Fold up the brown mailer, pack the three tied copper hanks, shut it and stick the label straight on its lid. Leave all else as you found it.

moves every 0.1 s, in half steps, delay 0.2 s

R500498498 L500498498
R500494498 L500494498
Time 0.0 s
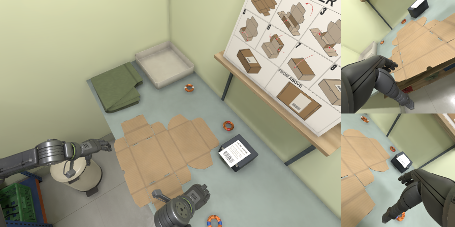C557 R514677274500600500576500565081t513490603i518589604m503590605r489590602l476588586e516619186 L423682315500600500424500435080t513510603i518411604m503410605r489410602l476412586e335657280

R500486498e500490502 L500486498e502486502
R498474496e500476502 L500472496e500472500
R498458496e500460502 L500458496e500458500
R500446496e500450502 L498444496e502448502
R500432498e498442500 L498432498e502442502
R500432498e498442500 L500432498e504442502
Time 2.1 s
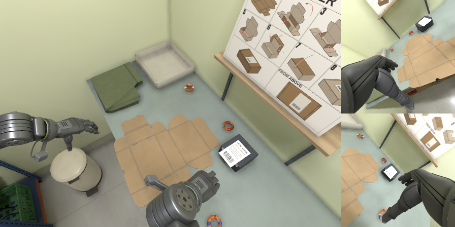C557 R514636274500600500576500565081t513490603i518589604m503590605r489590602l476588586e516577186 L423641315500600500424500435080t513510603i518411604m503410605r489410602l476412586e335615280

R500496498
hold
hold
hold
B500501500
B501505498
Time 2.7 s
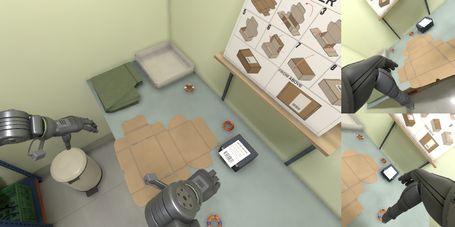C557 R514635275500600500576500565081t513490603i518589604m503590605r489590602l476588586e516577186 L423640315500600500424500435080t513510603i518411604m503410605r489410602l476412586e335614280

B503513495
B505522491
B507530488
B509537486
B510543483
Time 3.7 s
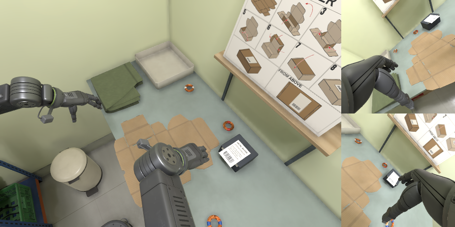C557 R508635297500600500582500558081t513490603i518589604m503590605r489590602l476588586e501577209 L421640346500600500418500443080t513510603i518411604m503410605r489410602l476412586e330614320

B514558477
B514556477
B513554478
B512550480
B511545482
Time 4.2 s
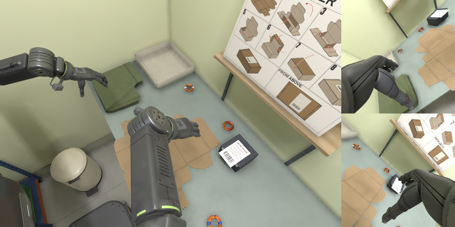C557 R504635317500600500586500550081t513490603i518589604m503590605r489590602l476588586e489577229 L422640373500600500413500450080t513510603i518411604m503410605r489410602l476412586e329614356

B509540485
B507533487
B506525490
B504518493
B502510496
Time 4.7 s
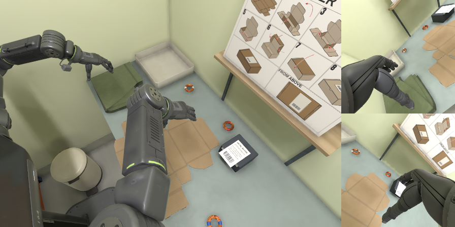C557 R502635330500600500589500545081t513490603i518589604m503590605r489590602l476588586e483576243 L423640391500600500411500455080t513510603i518411604m503410605r489410602l476412586e330614378

hold
hold
hold
hold
hold
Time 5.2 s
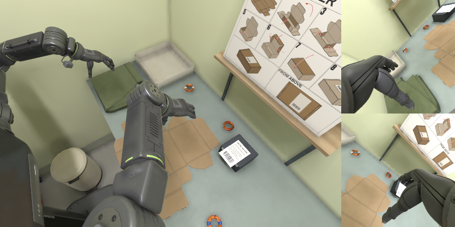C557 R503634331500600500589500545081t513490603i518589604m503590605r489590602l476588586e482576245 L424640392500600500410500455080t513510603i518411604m503410605r489410602l476412586e330614381

hold
R492504499504500504500
R478514504508504517500
R453530514517508538500
R425542527527514561500e518544500
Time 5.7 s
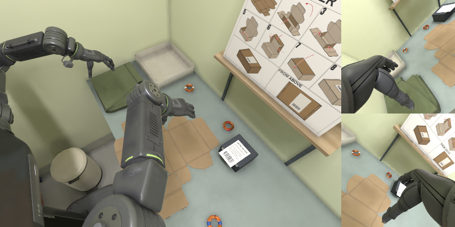C557 R501635332497600502590502544081t513490603i518589604m503590605r489590602l476588586e482577245 L424640393500600500411500455080t513510603i518411604m503410605r489410602l476412586e330614381

R396546541536520586500e522560496
R373538549542530610500e527578492
R362516556548544635500e529598489
R368484560548558657500e528614482
R396450561544572677500e524630476
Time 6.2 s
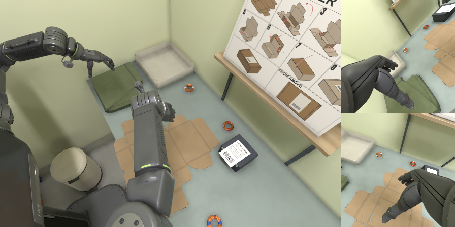C557 R478643342442575531581547536081t513490603i518589604m503590605r489590602l476588586e487590244 L424640393500600500411500455080t513510603i518411604m503410605r489410602l476412586e330614381

R443422555536584696500e515642465
R510412543527594713500e506652458
R584428522515600728500e495656449
R653470496504600741500e481658440
R702536462497600749500
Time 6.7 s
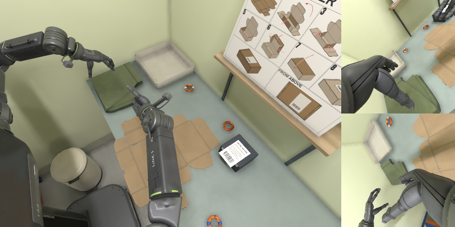C557 R469626356453463581485593533081t513490603i518589604m503590605r489590602l476588586e490618237 L424640393500600500411500455080t513510603i518411604m503410605r489410602l476412586e329614381

R722612428491598752500
R707686390489594750500
R667730363488590742500e435622416
R618732348486584718500e439594418
R568700348483574689500e453562425
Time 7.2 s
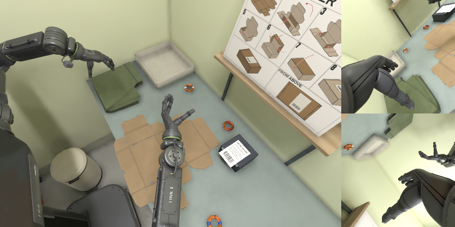C557 R515649340574505567434487574081t513490603i518589604m503590605r489590602l476588586e481648221 L424640393500600500411500455080t513510603i518411604m503410605r489410602l476412586e330614381

R527656354479562661500e464536430
R500610365476548632500e478516438
R487568378474532604500e487500443
R482530394477518580500e497488449
R480506410480508562500e502484458
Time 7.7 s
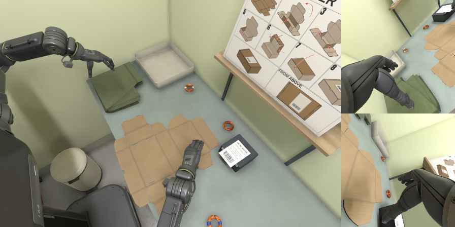C557 R521684310539587531509462592081t513490603i518589604m503590605r489590602l476588586e474656206 L424640393500600500411500455080t513510603i518411604m503410605r489410602l476412586e330614381

R479494428483502549500e503484466
R479490446489498535500e502486476
R483490462492496523500e501490484
hold
hold
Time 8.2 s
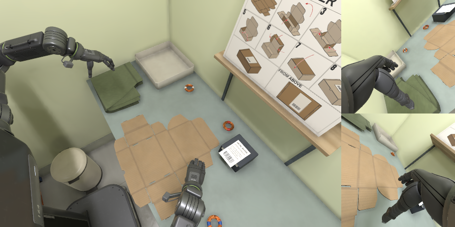C557 R516685295507598521522478595081t513490603i518589604m503590605r489590602l476588586e473653199 L424640393500600500411500455080t513510603i518411604m503410605r489410602l476412586e330614381

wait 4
R498498496
hold
R498498496
hold
hold
R498498498
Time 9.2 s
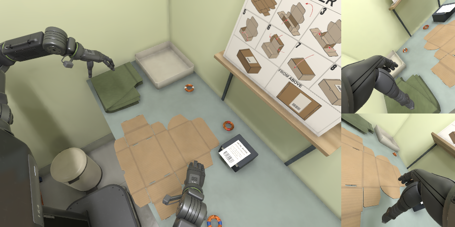C557 R516684294505598520522479595081t513490603i518589604m503590605r489590602l476588586e473653198 L424640393500600500411500455080t513510603i518411604m503410605r489410602l476412586e330614381

Ri499500500m500492500r500497501
Ri497500500m500471494r500480500l501490505
Ri496500500m501453476r501451484l504464503
Ri496500500m502458464r502449462l506447484
Rm502477467r502468456l505458462
Rm501493482r501491469l502482464
Rm500498493
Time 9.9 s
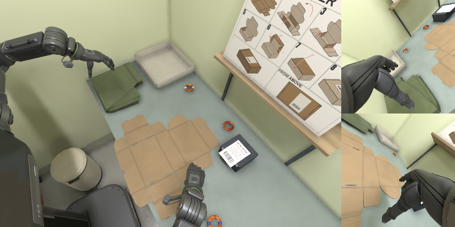C557 R515684294505598520522479595061t513490603i513588604m505538572r491534569l482534572e473652198 L424640393500600500411500455080t513510603i518411604m503410605r489410602l476412586e330614381

Rm500500495r500500496l500501493
Rm500500497
L498500500
L497506506498502500500
Rl500500499 L495516514496502498500e498518496
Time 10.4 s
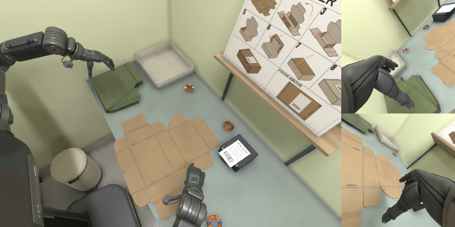C557 R515684294505598520522479595060t513489603i513588604m505537563r491534556l482533551e473652198 L424640393500600500411500455080t513510603i518411604m503410605r489410602l476412586e330614381

L494528520494504497500e495532493
L496540524492506495500e499542492
L500552526490510495500e503548492
L508564525489514493500e511558493
L518576518489520491500e517570492
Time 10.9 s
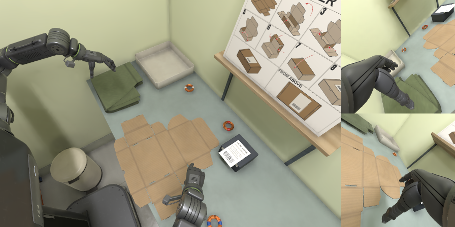C557 R515684294505598520522479595060t513489603i513588604m505537563r491534556l482533550e473652198 L423647397502600495409500459080t513510603i518411604m503410605r489410602l476412586e329621380

L535584507489524487500e529578493
L553592495489530485500e543580494
L574594479492534483500e560580498
L594592462496540482500e576576501
L609584448500544482500e588570502
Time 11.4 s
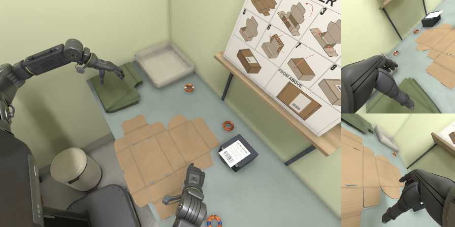C557 R515684294505598520522479595060t513489603i513588604m505537563r491534556l482533550e473652198 L432665399508599485403504476080t513510603i518411604m503410605r489410602l476412586e336636378

L620572435504546482500e598558505
L623560427508548483500e604544506
L621546425512548483500e604530508
L611534426515546485500e600518507
L599524433517540486500e592508506
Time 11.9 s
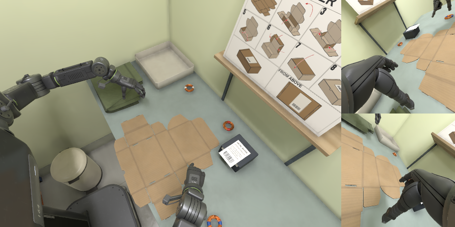C557 R516684294505598520522479595060t513489603i513588604m505537563r491534556l482533550e473652198 L457680386514598483402516510080t513510603i518411604m503410605r489410602l476412586e356648379

L582516441517534488500e578500505
L564508454515528489500e564496504
L545504466513520493500e548496502
L526500480508512497500e530498501
L511500489504506498500e516500499
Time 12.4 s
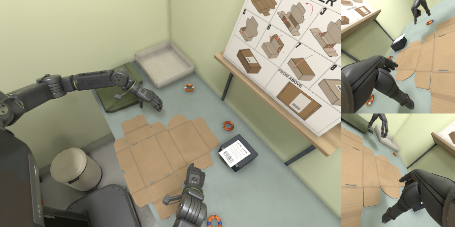C557 R516684294505598520522479595060t513489603i513588604m505537563r491534556l482533550e473652198 L474684374519598490409521535080t513510603i518411604m503410605r489410602l476412586e372648380

hold
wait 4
L496498498
hold
hold
hold
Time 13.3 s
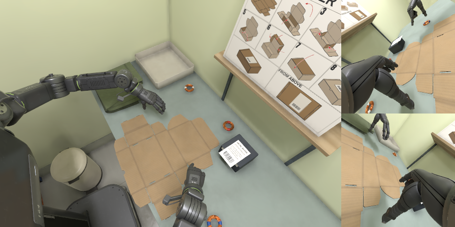C557 R516684294505598520522479595060t513489603i513588604m505537563r491534556l482533550e473652198 L475685373519598492410521538080t513510603i518411604m503410605r489410602l476412586e373648380

L498498498
Lm500502500
Li498500500m500517498r500511501l500503502
Li496500500m500540486r500539494l501520506
Li496500500m501547466r501551474l505547495
Li497500500m502534462r502541458l506551471
Lm502514472r502519461l504532461
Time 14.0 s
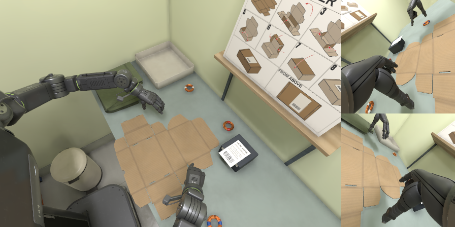C557 R515684294505598520522479595060t513489603i513588604m505537563r491534556l482533550e473652198 L475684373519598492410521538072t513510603i515411604m503440598r489437601l477425591e373648380

Lm501503488r500504478l501509472
Lm500500496r501500492
Rt500501500i500499500 Lt500499500i500501500l500499495
R500508500t500506501i500493500 L502508498t500494501i500506501
R502522504t500509499i500488493 L506522499t500491499i500511497r500500499
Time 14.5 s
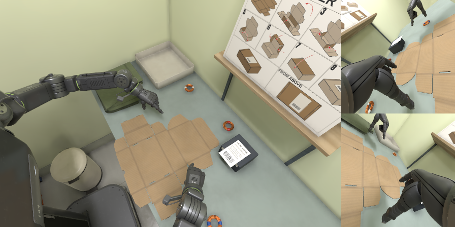C557 R516684294505598520522479595060t513489603i513588604m505537563r491534556l482533550e473652198 L475684373519598492410521538060t513511603i513411604m505463563r492466556l482468553e373648380

R503534506t500512494i500489490 L508534499t500488494i500515489
R505540509t500513488i500490487 L510540499t500487488i500513487
R505542509t500511488i500497494 L510540497t500489488i500508490
R503542508t500504493i500496496 L510540497t500496493
R503542508t500503497i500500499 L510540497t500497498i500499500
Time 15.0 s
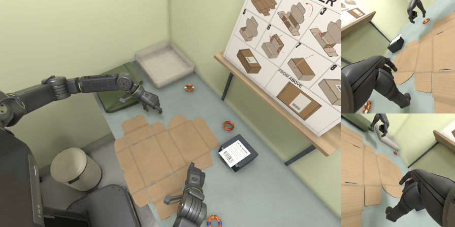C557 R516690295505598520522479595035t513506596i513570594m505537563r491534556l482533550e473655201 L477690373519598491410521538034t513494596i513430593m505463563r492466555l482467550e375651378

R503542508t500506500i501493497m500500498r500500499l501500499 L510540497t500494499i501506499m500500498r500500499l501500499
R505540509t500502499i500499499m500500499r501500500l501500500 L510542499t500498499i500501500m500500499r500500501l501500500
R505540509t500506499i501494499m500500499r500500499l500500499 L510542497t500497500i501505499r500500499l500500499
R503540508t500499499i500502501m500500501r500500501l500500501 L508540499t500502499i500497500m500500501r500500501l500501500
R503540506 L508538497
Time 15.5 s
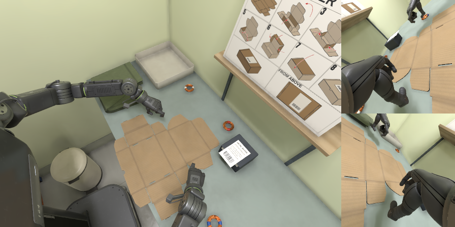C557 R518699297505598520522479595026t513512591i513566591m505537562r492534555l482533550e471658204 L479699373519598491410521538026t513488591i513435591m505463562r492466555l482467550e379654375

R501538506t500497500 L506538497i499497500
R499538506 L507538495
R497538506 L505538494l500499500
R495538506r500500499 L503538494
R496528502 L500528496
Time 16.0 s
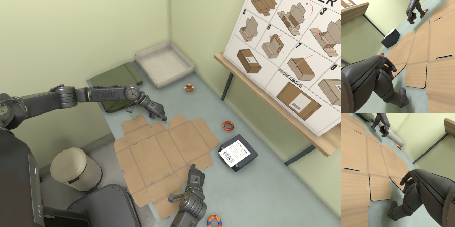C557 R519708299505598520522479595028t513511591i513567592m505537562r492534556l482533551e470660208 L481708372519598492410521538028t513489590i513433591m505463562r492466556l482468550e382658371

R498516500 L498516496
hold
hold
hold
R498504502 L503504494
